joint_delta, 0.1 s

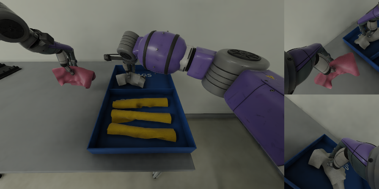R joints 117 8 -86 73 50 -71 63, 652 74 922, 7 1 -100, 99 14 7, 3, tips 15 32 125, 20 50 125, 4 50 126, -13 47 122. L joints 119 67 -75 105 71 -72 36, 570 295 998, 1 0 -100, -100 6 -1, 2, tips 14 -32 125, 21 -50 125, 4 -49 126, -13 -48 122. Torso joints 360. Base. Head 0 46. Camera 187 0 1240, 70 0 -72, 0 -100 0

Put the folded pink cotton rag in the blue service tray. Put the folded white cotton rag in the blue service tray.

R493493499485509499489497t502517495i500490496m500495497r500501500 L500500500500500500500498t502483495i499510496m501505497r500500499 B500500500 E500499
